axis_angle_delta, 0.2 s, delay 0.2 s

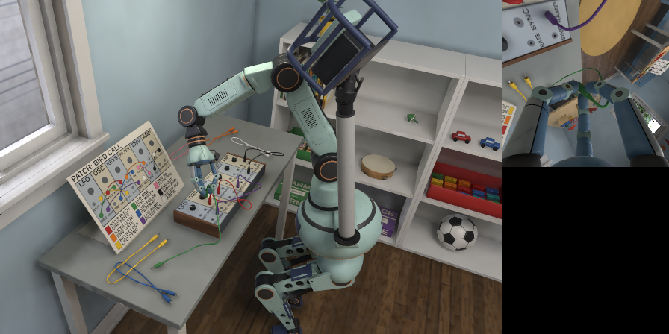R 369 216 934, -33 61 -72, -44 58 69, 12, tips 0 -20 148, 11 2 146, -11 2 146. Base. Camera 155 1247 1787, 6 -81 -58, -99 -12 7

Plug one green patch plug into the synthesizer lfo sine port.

position: -1.6 -1.6 -7.3; rotation: -0.32 0.65 0.69 7.4; gripper: 0.0; thumb: 0.0 0.1 0.0; index: -1.7 -0.5 -0.9; middle: 1.6 -0.5 -0.8
